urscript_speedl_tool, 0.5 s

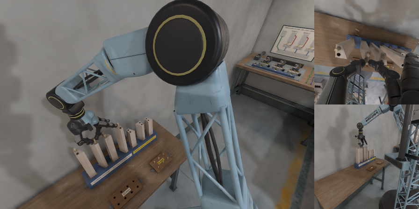R -310 571 430, 4 100 8, 60 -9 79, 5, tips 0 -15 176, 30 113 167, 0 14 179, -30 116 165. Base. Camera 908, 0 64 77, 100 0 0

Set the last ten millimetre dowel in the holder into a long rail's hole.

speedl(in_tool([-0.001, -0.003, 0.007, 0.00, 0.00, 0.00]), a=5)
rq_move(255)
set_thumb([0.000, 0.020, -0.010])
set_index([0.000, -0.004, 0.005])
set_middle([0.000, -0.032, -0.019])
set_ring([0.000, -0.001, 0.000])
set_base([0.000, 0.000, 0.000])
